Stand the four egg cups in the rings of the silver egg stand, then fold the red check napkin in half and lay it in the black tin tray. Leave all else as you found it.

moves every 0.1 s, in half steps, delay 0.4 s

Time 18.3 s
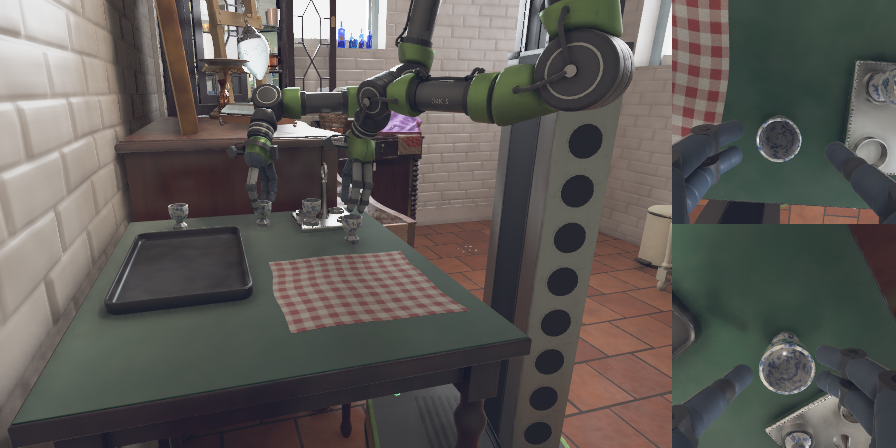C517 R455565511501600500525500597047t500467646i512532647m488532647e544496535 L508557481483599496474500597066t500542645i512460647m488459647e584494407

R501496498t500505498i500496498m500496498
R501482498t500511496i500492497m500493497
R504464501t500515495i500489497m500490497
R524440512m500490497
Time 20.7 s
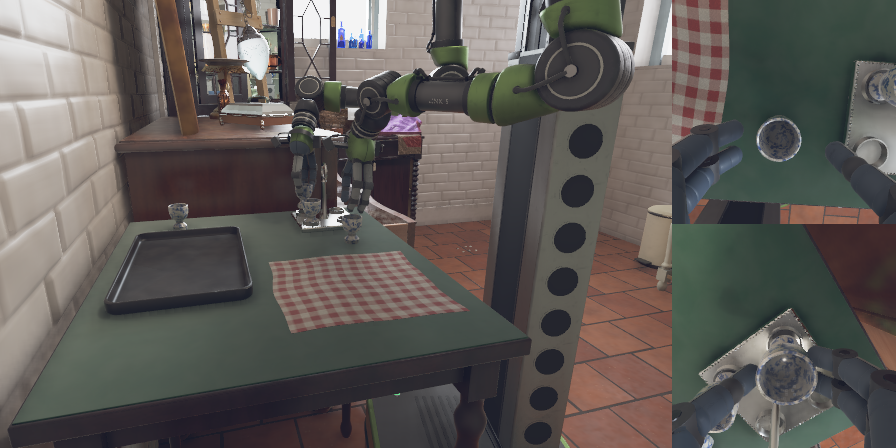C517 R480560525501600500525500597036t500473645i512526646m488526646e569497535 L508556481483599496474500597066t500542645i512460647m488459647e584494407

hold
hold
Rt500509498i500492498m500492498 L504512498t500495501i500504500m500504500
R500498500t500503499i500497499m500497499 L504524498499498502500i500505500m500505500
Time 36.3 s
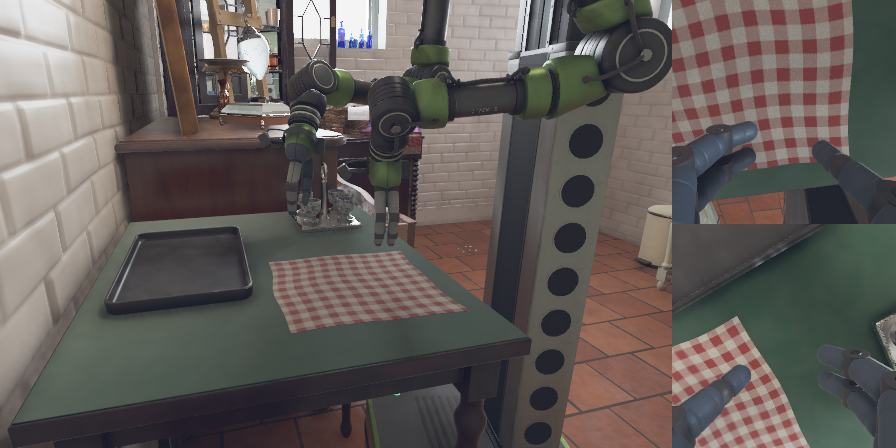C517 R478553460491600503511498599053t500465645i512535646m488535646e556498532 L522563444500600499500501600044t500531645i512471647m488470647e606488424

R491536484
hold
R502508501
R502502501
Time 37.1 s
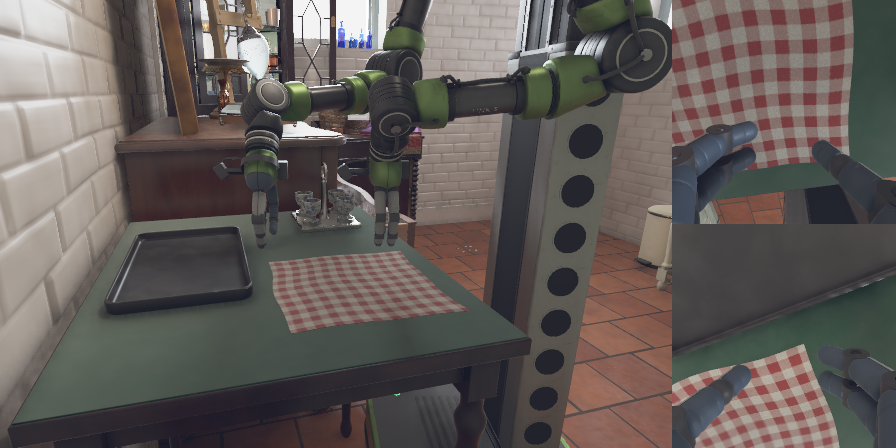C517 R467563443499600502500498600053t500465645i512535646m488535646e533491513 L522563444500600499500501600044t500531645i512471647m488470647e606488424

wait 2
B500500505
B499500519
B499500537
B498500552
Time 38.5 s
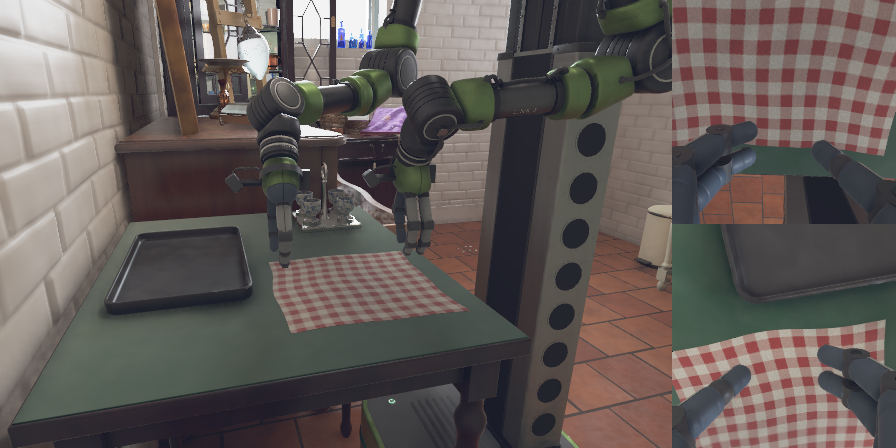C517 R479563420499600502479498598053t500465645i512535646m488535646e528491502 L532563432500600499479501598044t500531645i512471647m488470647e618488431

hold
R503516500t500503500i500497500m500497500 L503516500
R501534501t500502500i500498500m500498500 L501536501
R500556500500498500500t500506499i500495499m500495499 L501558501
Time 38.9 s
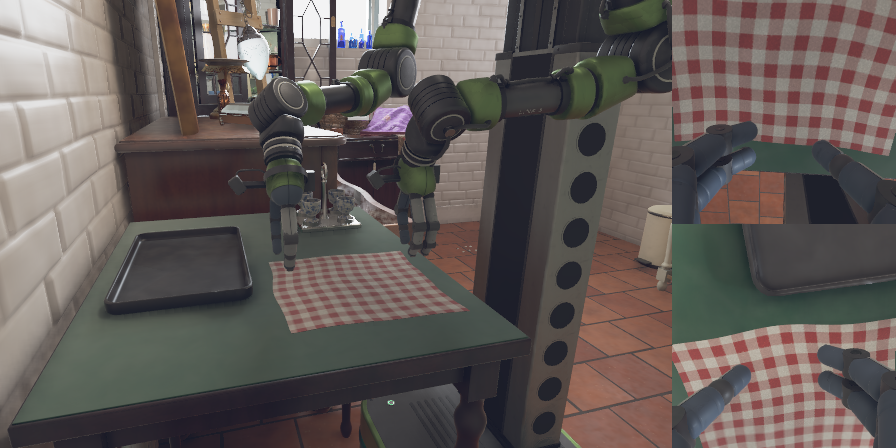C517 R480563418499600502477498597053t500465645i512535646m488535646e528491501 L533563431500600499477501597044t500531645i512471647m488470647e619488431

R500564500t500501500i500499500m500499500 L501568501
R500558500t500505500i500496500m500496500 L501560501500498500500
R501544501499500499500t500500501i500499501m500499501 L501546501
R501524501t500504500i500497500m500497500 L501526501
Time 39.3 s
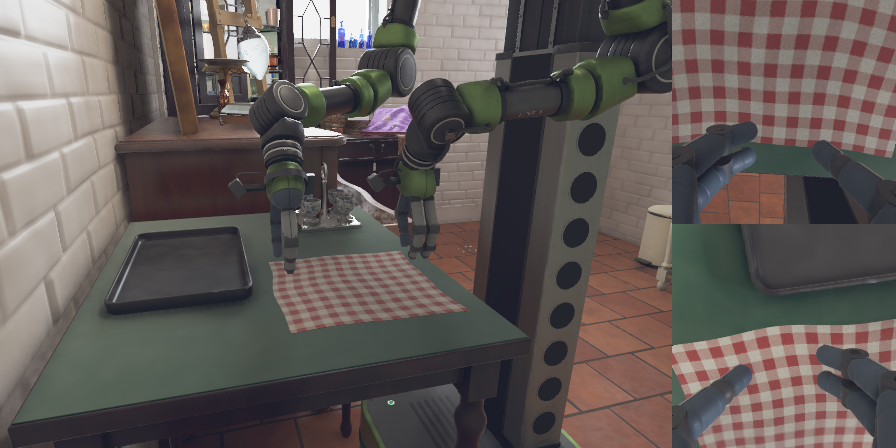C517 R480565418499600502477498597050t500466645i512533647m488533646e528491501 L533565431500600499477501597044t500531645i512471647m488470647e619488431

Rt500499500i500499500m500500501 L501512501499500501500
Rt500499500m500500499
Rm500501500
hold
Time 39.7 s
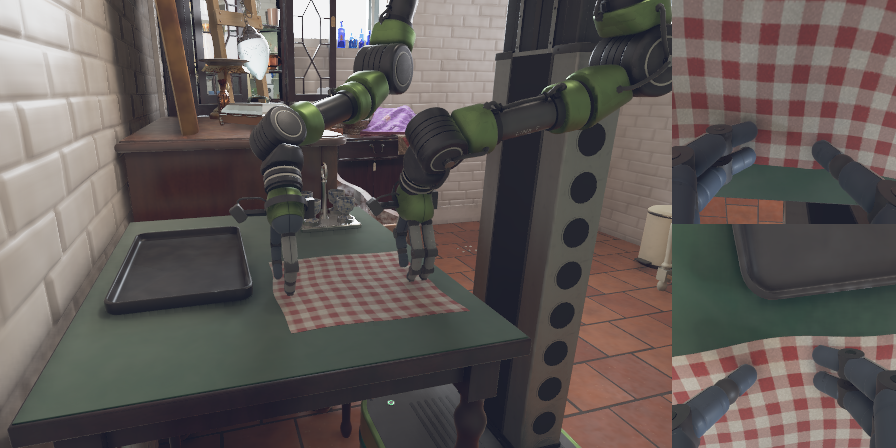C517 R479575418499600502476498597044t500470645i512530647m488530647e525489498 L533575431501600499476501597044t500531645i512471647m488470647e616490431

hold
R501502501t500498501
R501504501
hold
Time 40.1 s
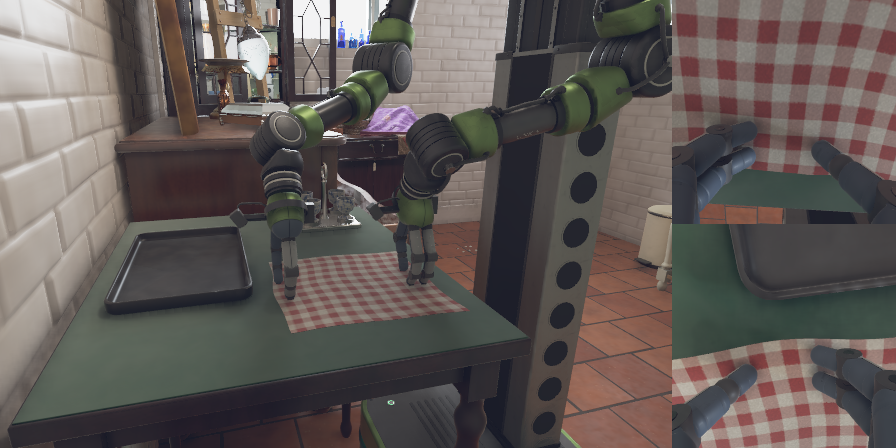C517 R479576418500600501477499597043t500470645i512530646m488530646e525489498 L533576431500600499476501597043t500531645i512470647m488470647e616490431

R501506501 L501504501
hold
Lt500501501
Rt500497501 L501504499m500501500
hold
Rt500496501i500501500
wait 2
Rt500504500i500495500m500495500 Lt500495500i500505500m500505500
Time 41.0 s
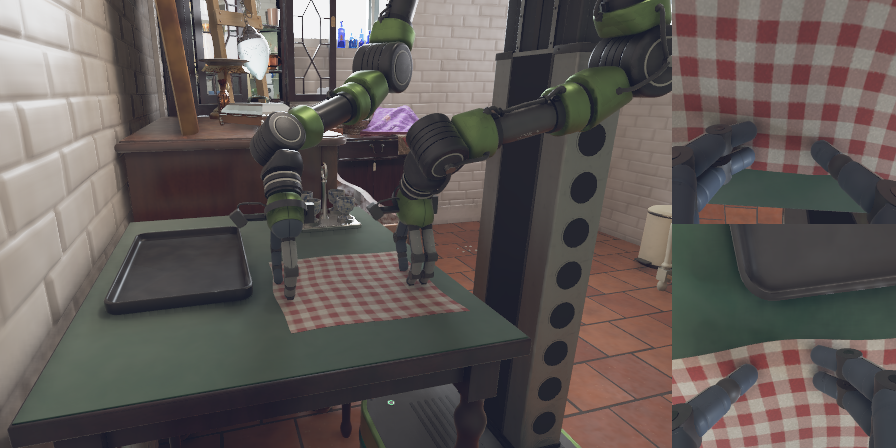C517 R479576418500600501476499597043t500470645i512530646m488530647e525489498 L533576431500600499476501597043t500531645i512470647m488470647e616490431

R500504503 L503504500
Rt500505500 Li500505500m500505500
R500506503t500505500i500495500m500495500 Lt500500499i500505500m500505500
Rt500499500i500495500m500495500 Lt500501500i500505500m500505500
Rt500499500m500495500 Li500505500m500505500
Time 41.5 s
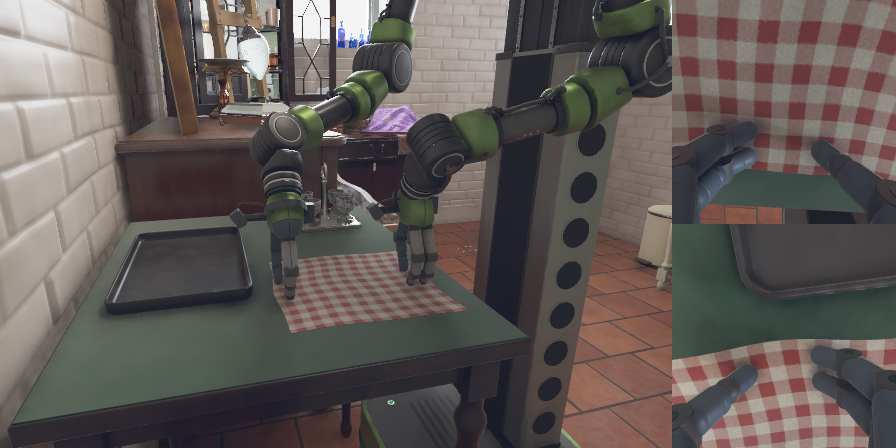C517 R480576417500600501476499597039t500471645i512527646m488527647e525489498 L533576431500600499476501597040t500530646i512473647m488473647e616490431

Ri500495500m500495500 L504502502i500506500m500505500
Ri500495500m500495500 Li500506500m500505500
R500504503i500495500m500495500 L504504502i500506500m500506500
Ri500495500m500495500 Li500506500m500505500
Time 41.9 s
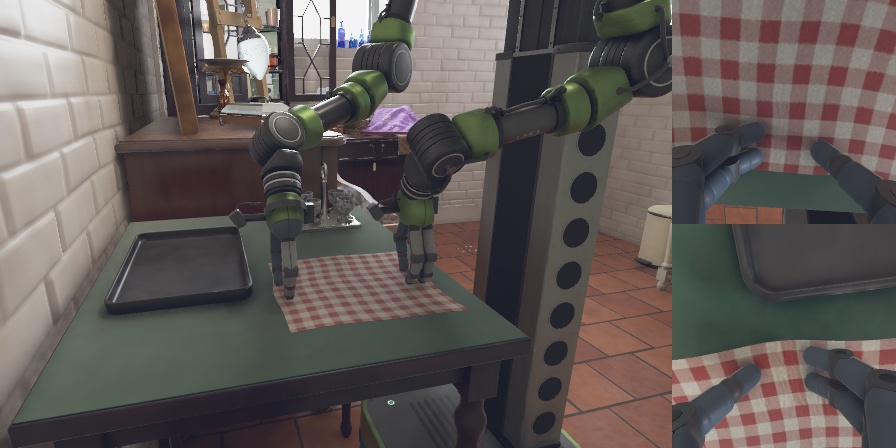C517 R479576417500600501476499597033t500472645i512523647m488522647e525489497 L533576431500600499476501597036t500530645i512478647m488477647e616490431

Ri500495500m500495500 Li500506500m500506500
R500506503i500495500m500495500 Li500506500m500506500
Ri500495500m500495500 Li500506500m500506500
Ri500495500m500495500 Li500507499m500506499
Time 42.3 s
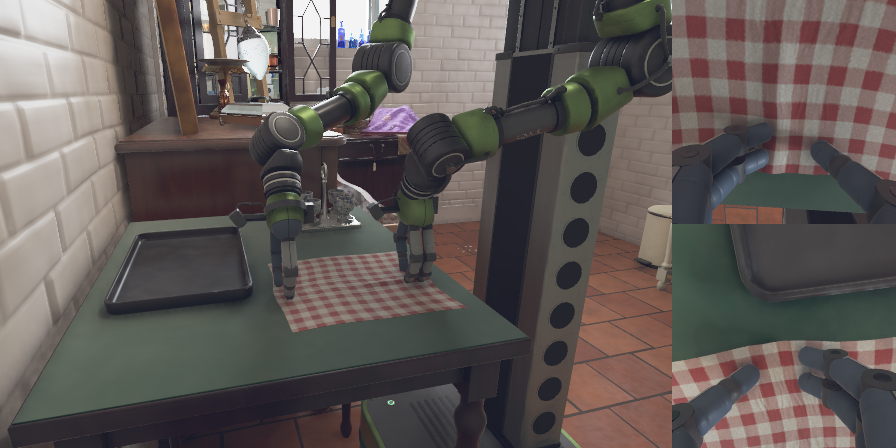C517 R479576417500600501476499597030t500472645i512519647m488518647e525489497 L533576431500600499476501597031t500530645i512483647m488481647e616490431

R500504503i500494500m500495500 Li500507499m500506499
Rm500495500 Li500507499m500506500
Ri500494500m500495500 Li500506500m500505500
Ri500494500m500495500 Li500505500m500505500
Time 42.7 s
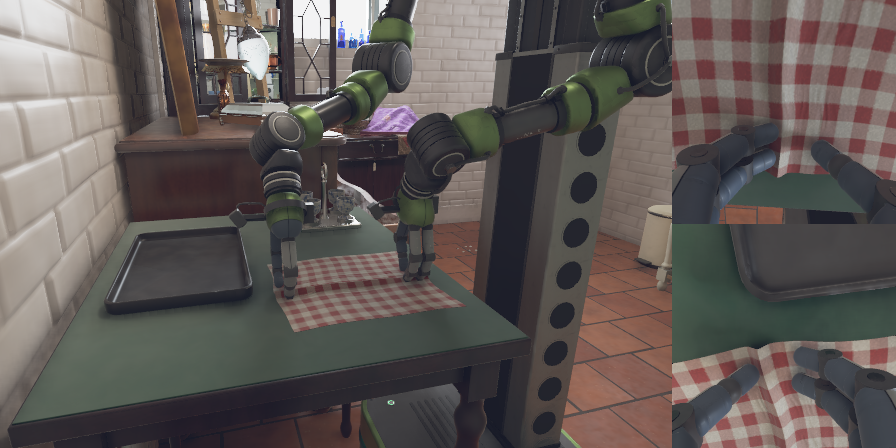C517 R479576418500600501476499597026t500471645i512516647m488512647e525489497 L533576431500600498476502597026t500530646i512488647m488487647e616490431

Ri500494500m500494500 Li500505500m500505500
Ri500499499m500494499 Li500505500m500505500
Rt500506499i500494498m500495498 Li500501500m500502500
Rt500520494i500485493m500487493 Lt500486496i500509495m500509495
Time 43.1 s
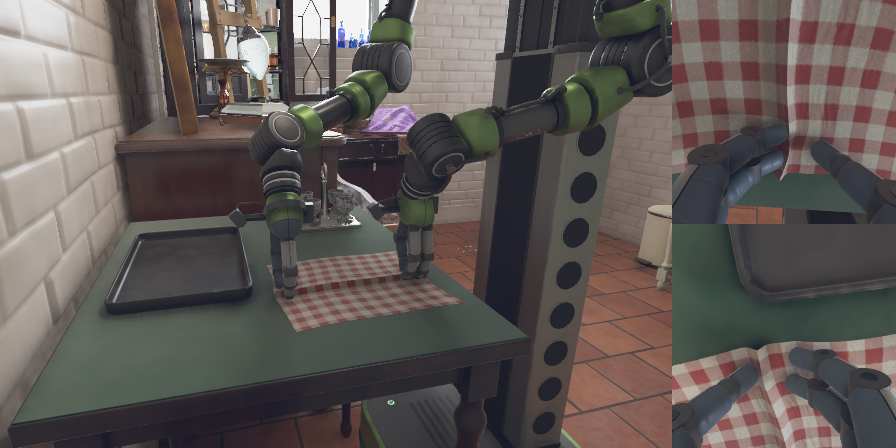C517 R479576418500600501476499597021t500471645i512512647m488506647e525489497 L533576431500600498476501597018t500530645i512495647m488494646e616490431

R501504501t500531487i500476488m500480487 Lt500473490i500518489m500517490
Rt500531485i500476487m500479487 Lt500465484i500524484m500523485
Rt500524488m500481489 L501500501t500474487i500519488m500519488
Ri500485492m500481489 Lt500481491i500515491m500515492
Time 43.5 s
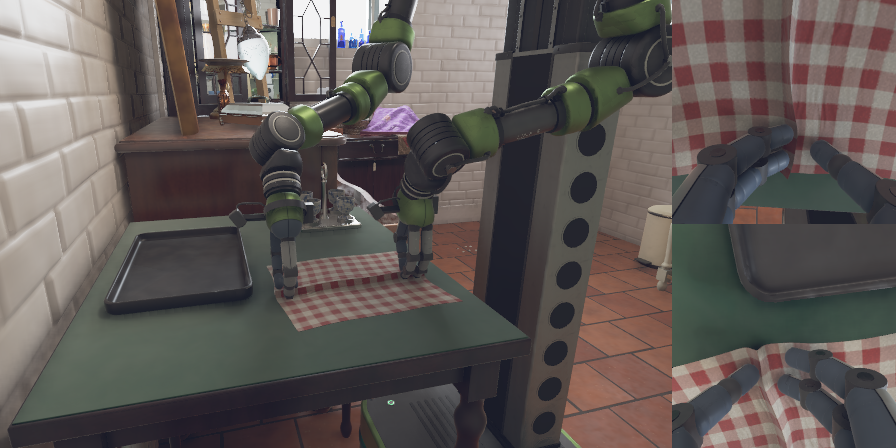C517 R479576417500600501476499597015t500473645i512508646m488501646e525489497 L533576431500600499476501597015t500530645i512499647m488498647e616490431

Ri500485492 Lm500515492
Rm500480488 Lt500506506i500491506m500491506
Rt500524488i500485491
Ri500485491 Lt500504504
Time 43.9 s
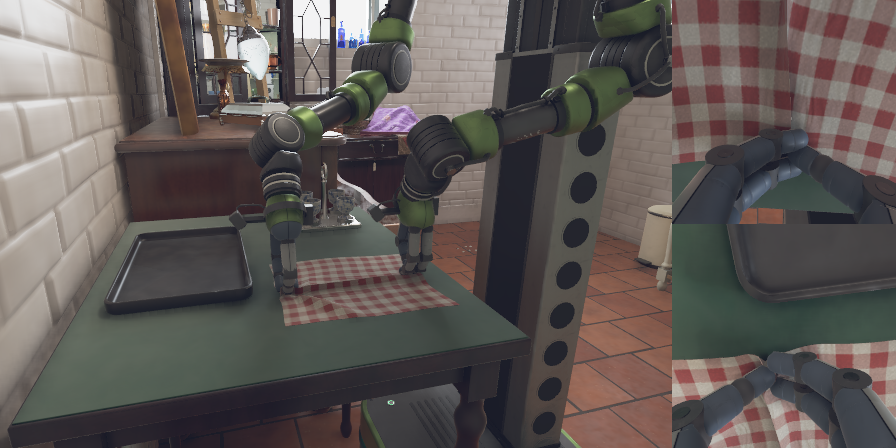C517 R479577418500600502476498597000t500485641i512496641m488496643e525489497 L533577431500600498476502597000t500512639i512509641m488509640e616490431

Lt500500502
Lt500498501
R501490501 L501492501t500497501
R501472501 L503476500t500497501
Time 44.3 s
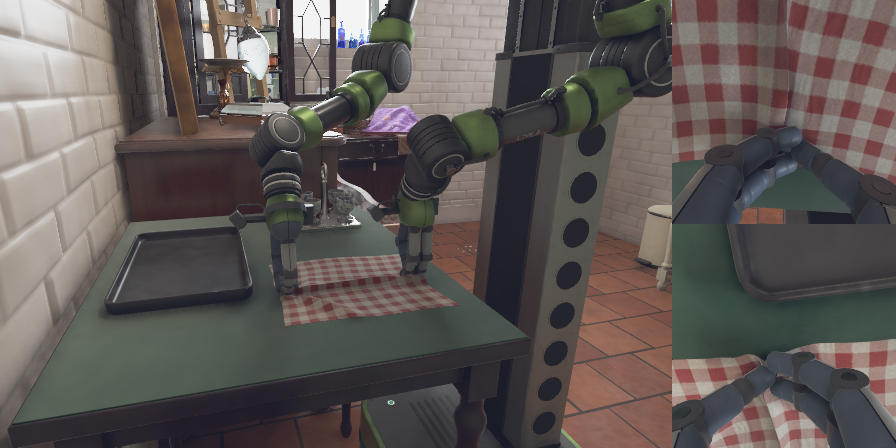C517 R479577418500600502476498597000t500485642i512496642m488495643e524488497 L533576431500600498476502597000t500515644i512503645m488503645e616490431

R501448501 L503452500t500496500
R501424501 L501426501t500495500
R501406501 L503408503t500495500
R503412503 L501414501t500495500
R503442503 L501442501t500494500
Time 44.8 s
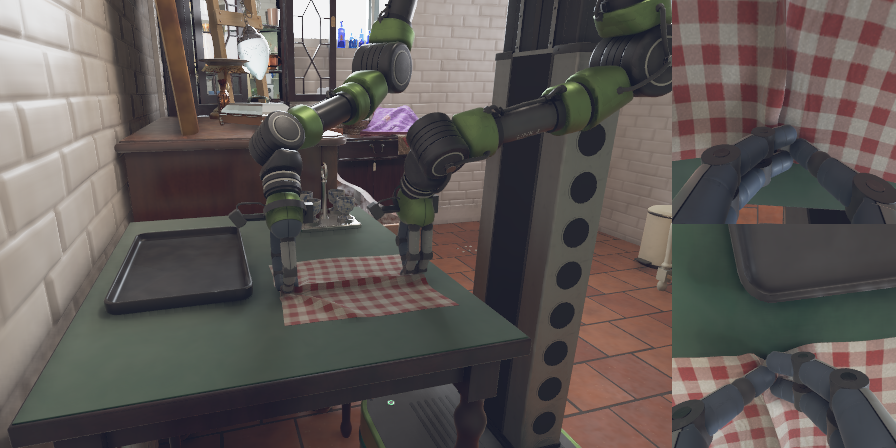C517 R479574418500600501476499597000t500485642i512495642m488495644e526489499 L533574431500600498476502597000t500512646i512501647m488500646e617489431

Lt500498499i500497499m500497499
Li500497499m500497500
Lt500499499
Lt500489494i500507496m500507496
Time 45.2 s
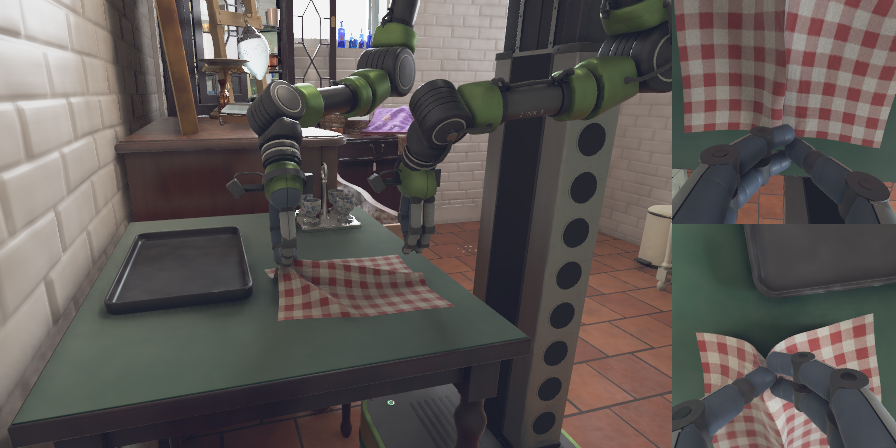C517 R479562418500600501476499597000t500485642i512495642m488495644e528491501 L533562431500600498476502597000t500509646i512499647m488499647e620488431

Lt500474484i500520489m500520489
Lt500469478i500525485m500525485
L501500501t500475483i500520488m500521488
L499504501t500490492i500507494m500507494
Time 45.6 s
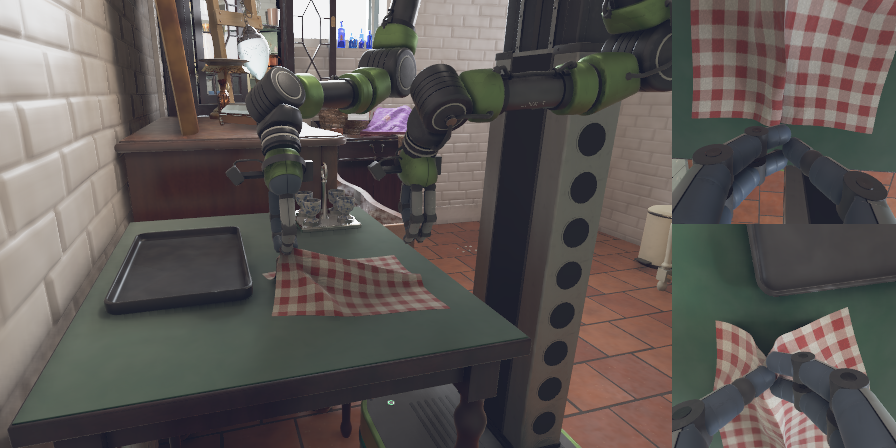C517 R479559418500600502477498597000t500485642i512495642m488495644e528491501 L533559431500600498476502597000t500508646i512496647m488496647e621488431

L494510500t500515502i500484502m500484502
L490516498t500530504i500469503m500469503
L489522497t500532505
L486524496i500477502m500478502
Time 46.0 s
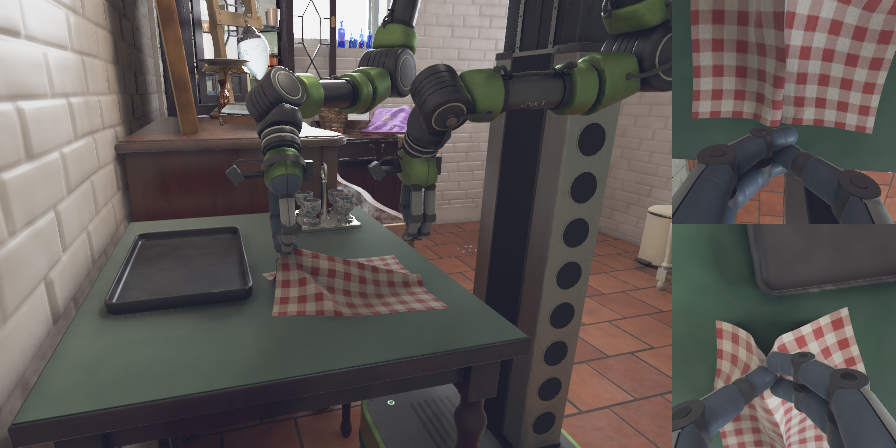C517 R479559418500600502476498597000t500485642i512495642m488495644e528491501 L533559431500600498476502597000t500499641i512502644m488502644e620488431

L486526496i500490500
L485526495i500496500
L486526496t500501500
L487524498
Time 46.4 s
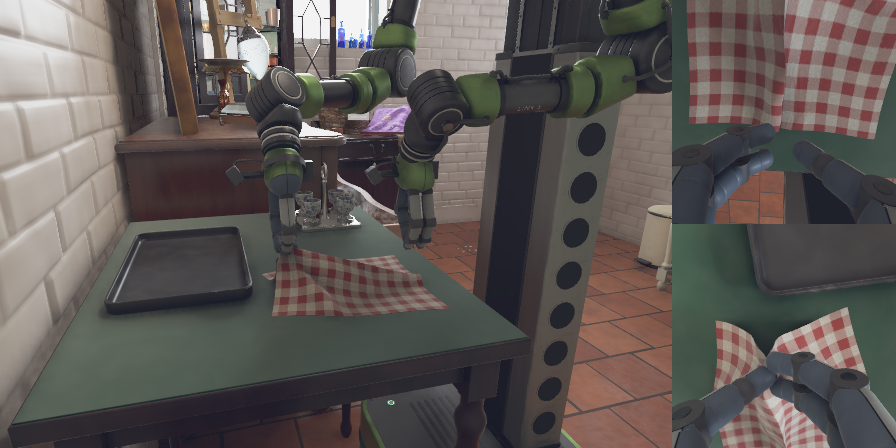C517 R479559418500600502476498597000t500485642i512495642m488495644e528491501 L532562430500600498476502597033t500526645i512476647m488476647e618489431

L490524498t500499501i500501500m500501500
L494522500
L497520500t500499500
L499522501500500500500
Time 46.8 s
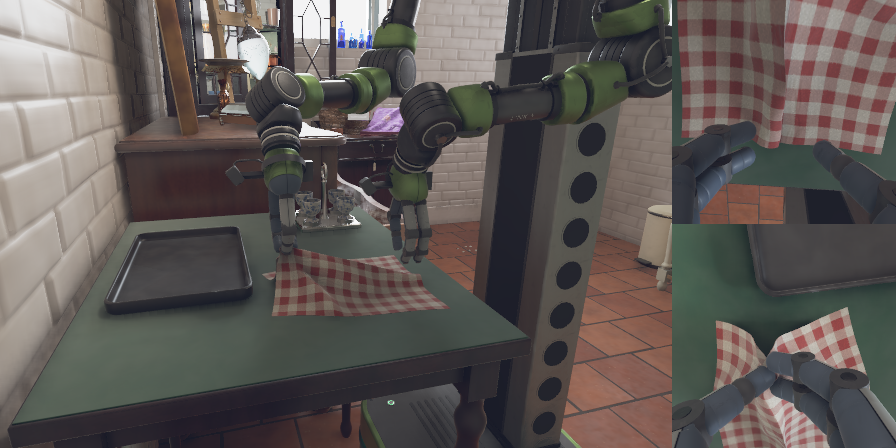C517 R479559418500600502476498597000t500485642i512495642m488495644e528491501 L529566429500600498476502597045t500532645i512469647m488469647e615490431

L501524501
L501526501
L501526501
L501522501
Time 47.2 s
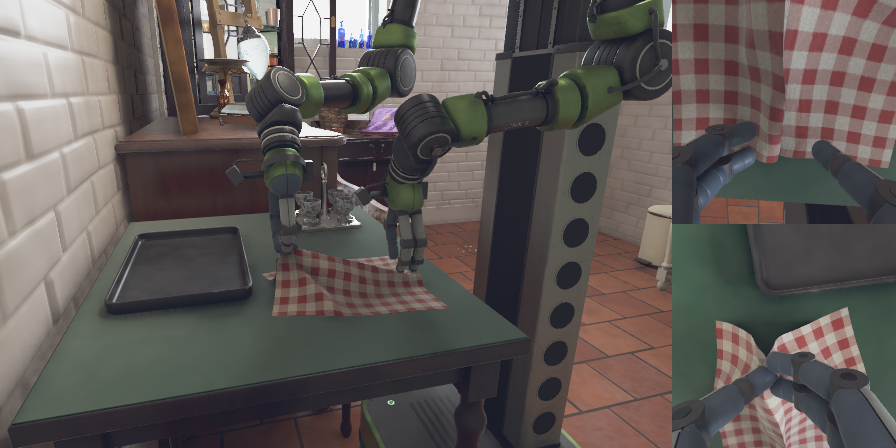C517 R479559418500600502476498597000t500485642i512495642m488495644e528491501 L528570429500600498476502597044t500531646i512470647m488470647e613491430

L501518501
L501512501
hold
hold
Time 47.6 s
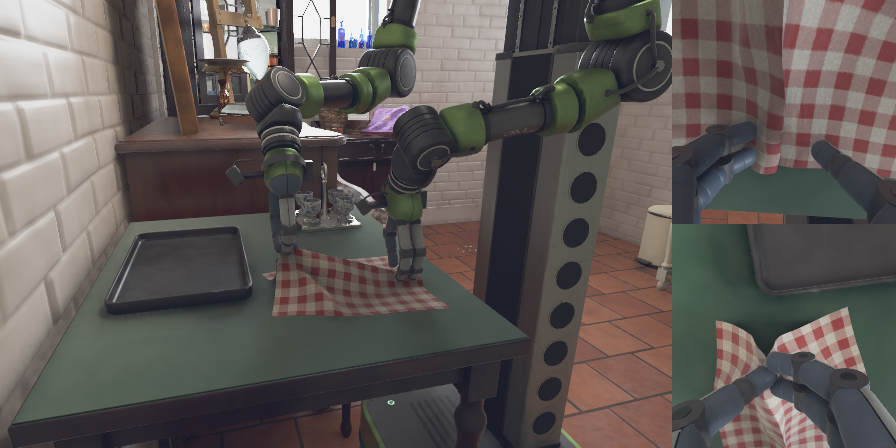C517 R479559418500600502476498597000t500485642i512495642m488495644e528491501 L528574429500600498476502597043t500531645i512470647m488470647e612492430

hold
Lt500498500i500503500m500503500
Lt500495500i500505500m500506500
Li500505500
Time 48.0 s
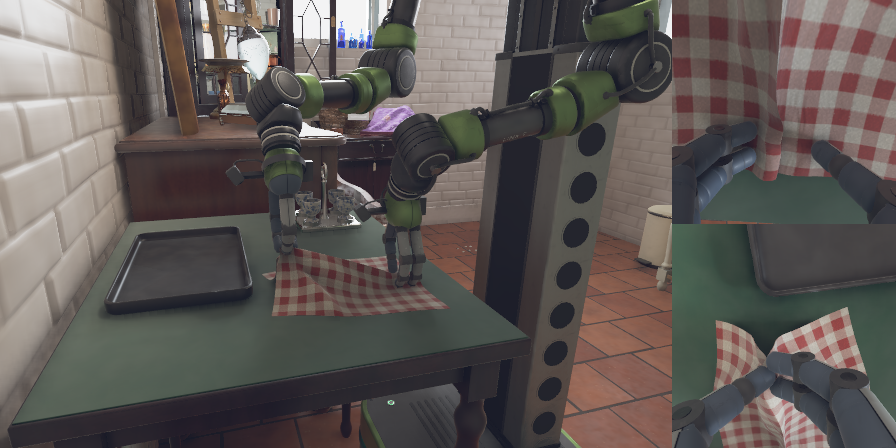C517 R479559418500600502476498597000t500485642i512495642m488495644e528491501 L528576429500600498476502597043t500531645i512470647m488470647e611492430

Li500505500m500506500
L503504503t500496500i500505500m500506500
Lt500496500i500505500m500506500
Lt500496500i500505500m500506500
Lt500496500i500505500m500501499
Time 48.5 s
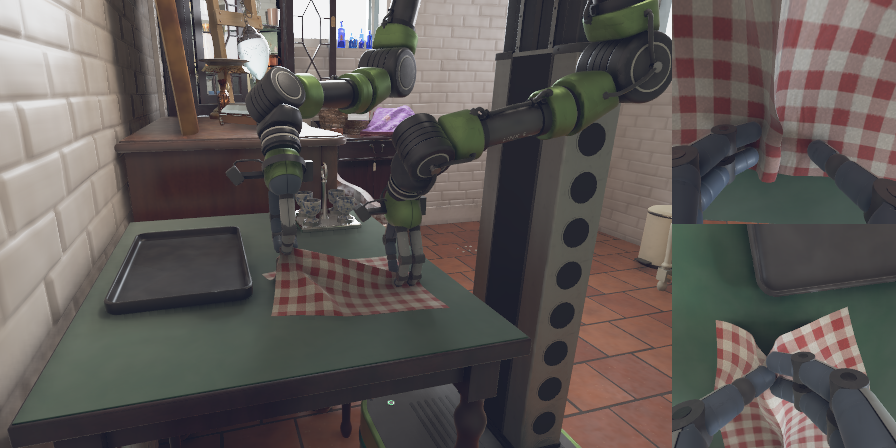C517 R479559418500600502476498597000t500485642i512495642m488495644e528491501 L528576429500600498476502597035t500527645i512475647m488473647e611492430

Lt500496500i500505500
Lt500496500i500505500
Lt500496500i500506500
Lt500496500
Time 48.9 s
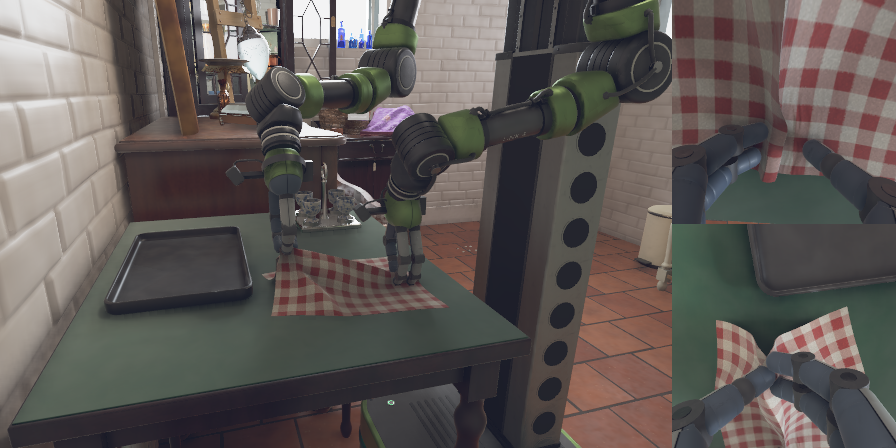C517 R479559418500600502476498597000t500485642i512495642m488495644e528491501 L528576429500600498476502597028t500523645i512480647m488475647e611492430

Lt500496500i500503499
Lt500496500i500501499
Lt500496500
Lt500496500i500499500
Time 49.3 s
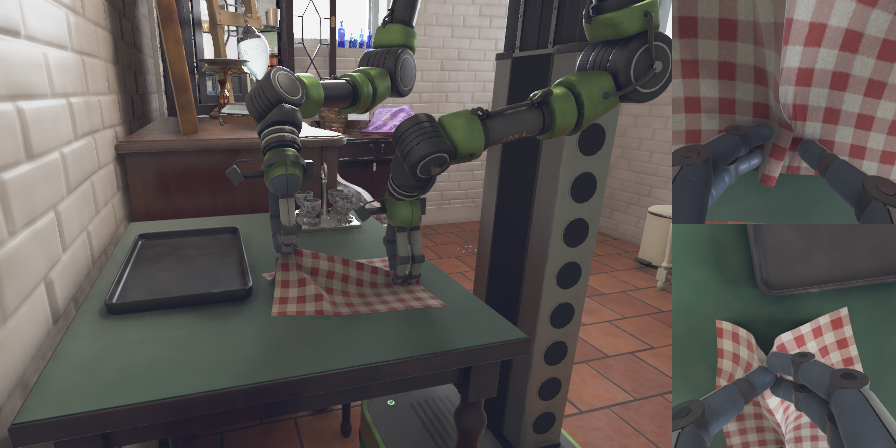C517 R479559418500600502476498597000t500485642i512495642m488495644e528491501 L527576429500600498476502597022t500519645i512483647m488475646e611492430

Lt500496500
Lt500496500
Lt500496500
Lt500496500
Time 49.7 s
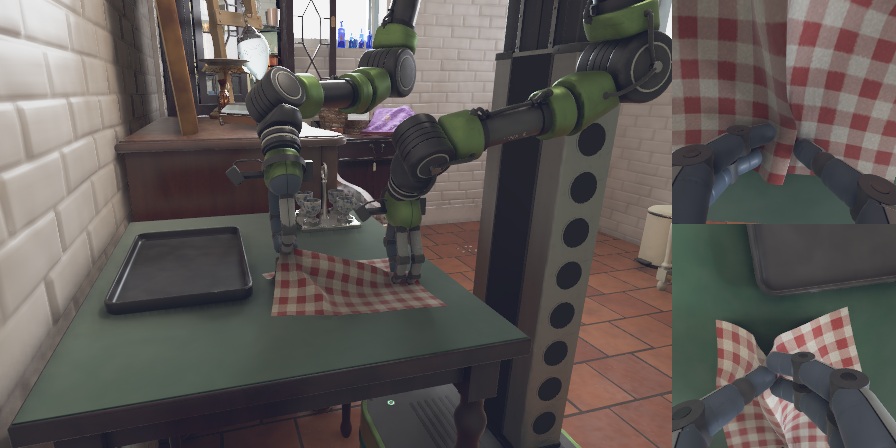C517 R479559418500600502476498597000t500485642i512495642m488495644e528491501 L527576429500600499476501597019t500516645i512485646m488475646e611492430

Lt500495500
hold
L504506499t500495500
Lt500495500
L504504499t500495500
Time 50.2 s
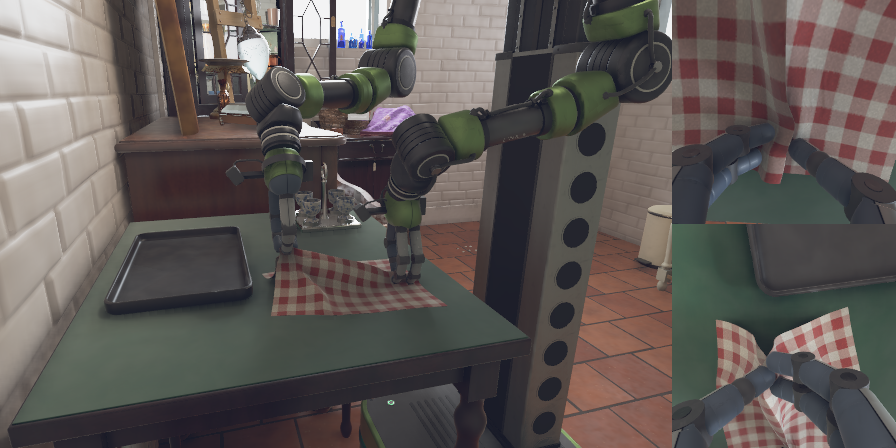C517 R479559418500600502476498597000t500485642i512495642m488495644e528491501 L527576429500600499476501597015t500511645i512484646m488475646e611492430

Lt500495500
Lt500494500m500499500
hold
Lt500490494i500509497m500508498
Lt500479486i500519492m500519494
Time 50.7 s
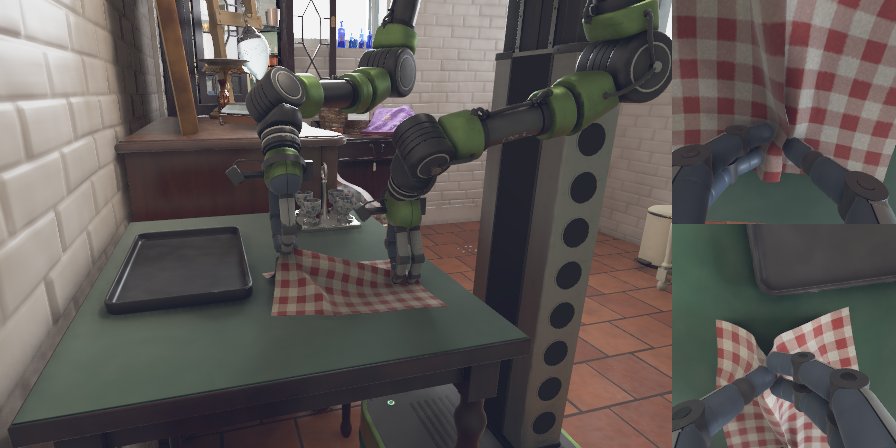C517 R479559418500600501476498597000t500485642i512495642m488495644e528491501 L527576429500600499476501597011t500507646i512483647m488475646e611492430

L503504500t500471478i500527488m500527490
Lt500476481
Lt500477483
L503504503
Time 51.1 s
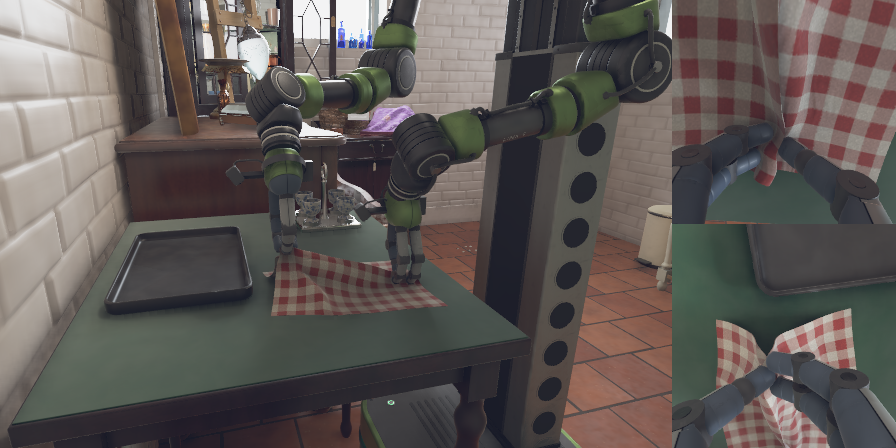C517 R479559418500600502476498597000t500485642i512495642m488495644e528491501 L528576429500600498476502597002t500500644i512485646m488477646e611492430

Lt500479485m500517493
hold
hold
hold
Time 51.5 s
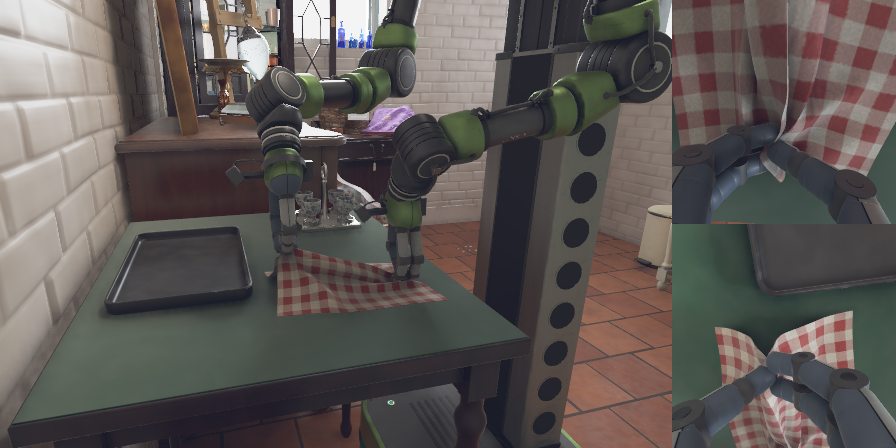C517 R479559418500600502476498597000t500485642i512495642m488495644e528491501 L528576429500600498476502597000t500496640i512486645m488485644e611492430

hold
hold
L503506503
L503504503
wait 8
L511488506
L519468509
L528438513m500517493
R503494503 L529414511
R503482503 L525402510m500517493
R500462503i500484490 L514396506
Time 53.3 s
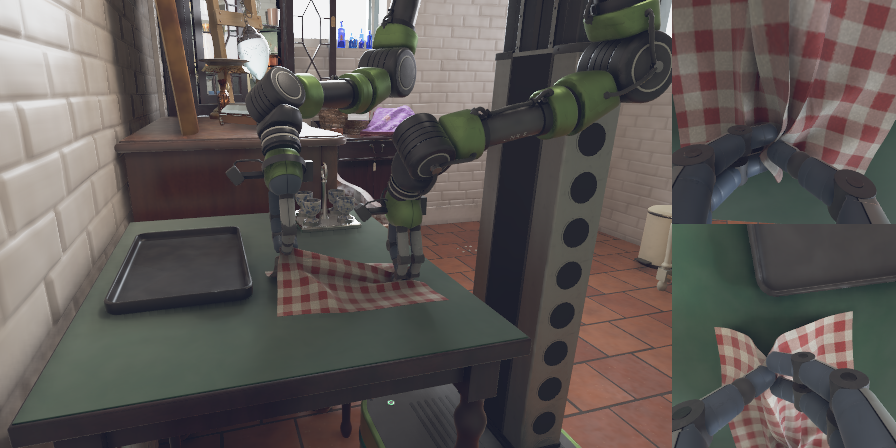C517 R479559418500600502476498597000t500485642i512495642m488495644e528491501 L529575429500600498476502597000t500496640i512487645m488485644e613491430

R493434504499502499500 L501392501499502499500i500525488
R481410512497508497500 L487390498494506500500
R455406527493518495500 L464400492490516501500
R425414546489528494500 L438416488483526502500
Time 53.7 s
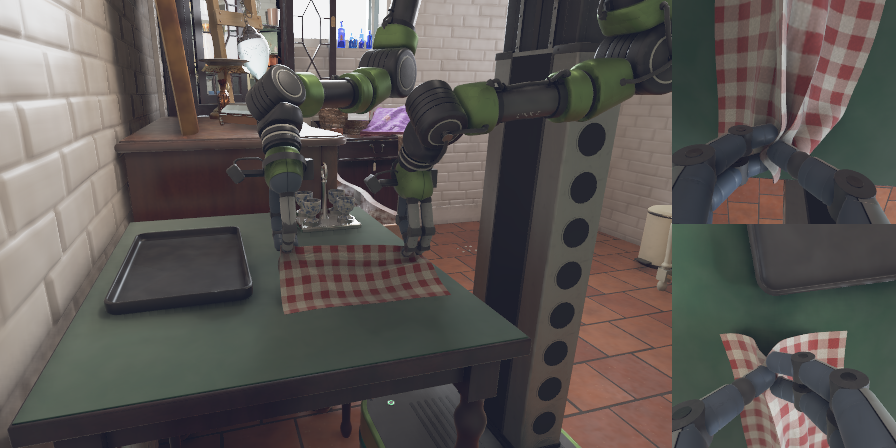C517 R480558418500600502476498597000t500485642i512495642m488495644e528491502 L532562431500600498476502597000t500496640i512487646m488485644e618489431

R404436560488534492500 L416438484478534506500
R390454567486538491500 L402456481474536507500
R387472569485540492500 L393474480474538510500
R389484571482542492500 L388486480474538510500
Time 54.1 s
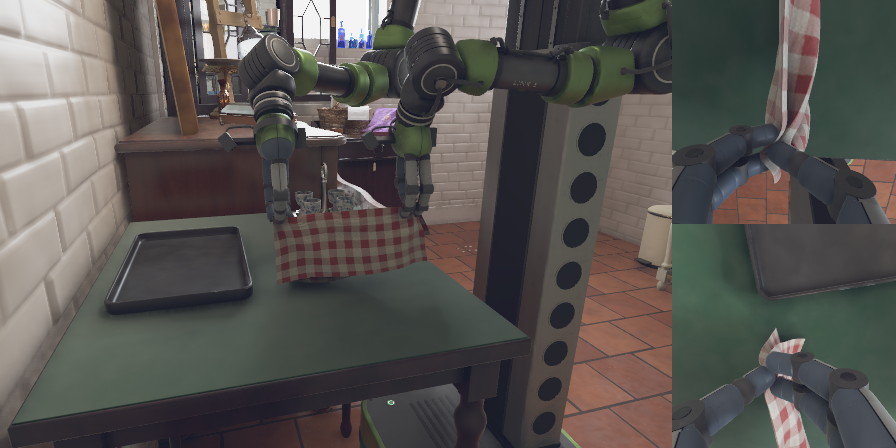C517 R474543421502600498484502599000t500485642i512495642m488495643e527491504 L527544429499600494483506598000t500496640i512487646m488485644e616490429

R394496571482544495500 L386496482475538511500
R397502571482544495500 L383502481477538513500
R402504570483542496500 L379506480478538514500
R406504569482542498500 L378508478478540514500m500517493
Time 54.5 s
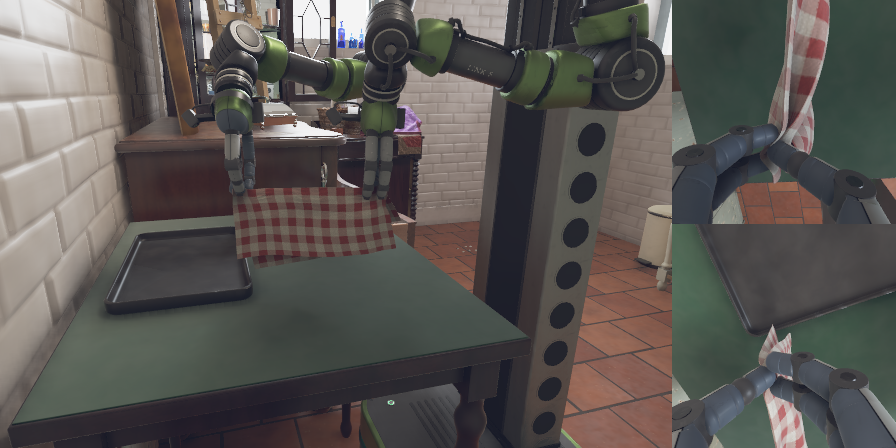C517 R456537431506599489505511599000t500485642i512495642m488495643e522491508 L510538426492598481503519598000t500496640i512487645m488485644e599496424

R409504566482542498500 L375506478481540515500
R413502562482542500500t500524487 L374504479482542513500
R419500560482542500500 L372502478484542512500t500478484
R424500556483542502500 L372502478485544511500
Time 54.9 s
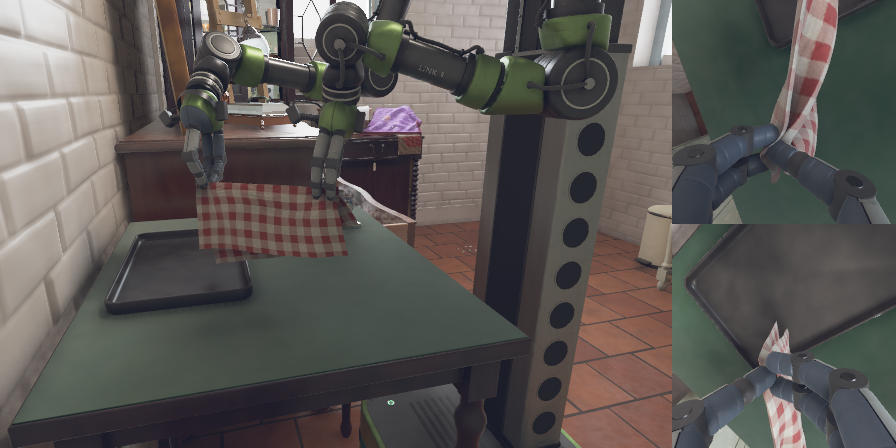C517 R440538442505597478529520594000t500485642i512495642m488495643e518491512 L491539422480594472522532592000t500496640i512487645m488485644e583498423

R431500552483540502500 L375500478485544508500
R435500548484540503500 L376500480487546506500
R441500542484538503500 L379500480487546504500
R446500538486538505500 L383500481490546501500
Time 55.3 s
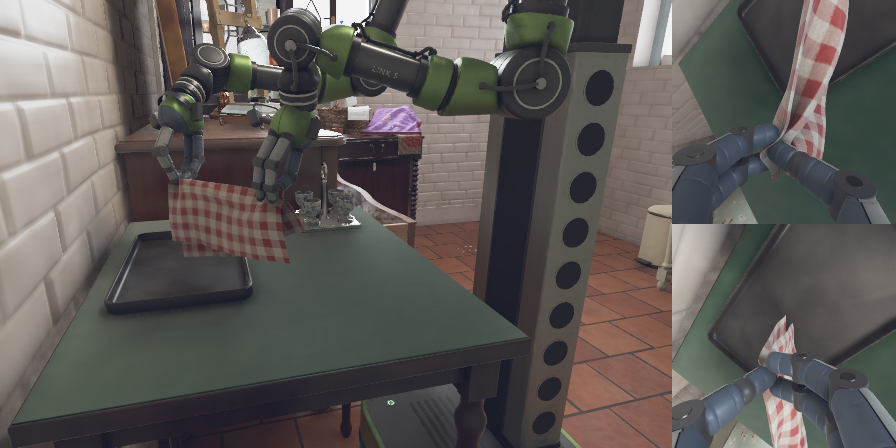C517 R426539451499594467550529582000t500485642i512495642m488495643e516491516 L469540419467589469540543581000t500496640i512487645m488485644e566497423

R449498533486536505500 L388500483490548498500
R452498530487536506500 L390500486492548497500
R455498527487536506500 L393498486490548495500
R459498523487534506500 L396498486490548495500
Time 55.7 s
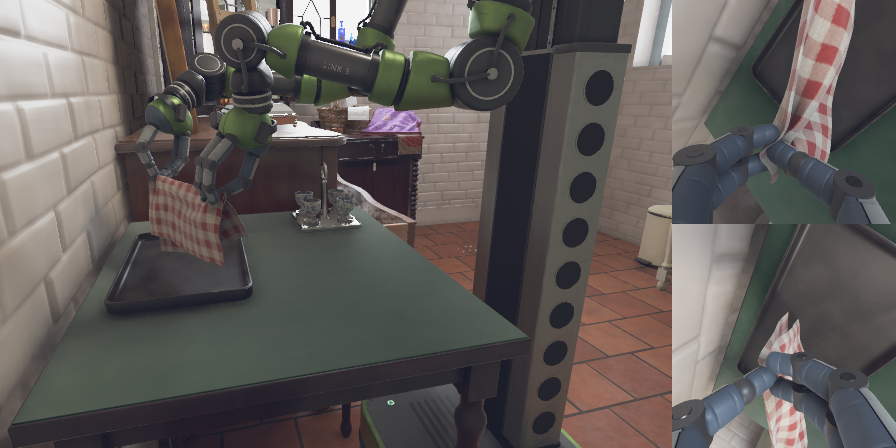C517 R416539458491592461564536568000t500485642i512495642m488495644e515491518 L452540416459587472555548568000t500495640i512487645m488485644e553494422

R462496521487534506500 L401498489490546495500
R466496520490530507500 L408498491490544495500
R472496517491526505500 L425496495492536497500
R481498512493520504500 L445496496494528497500
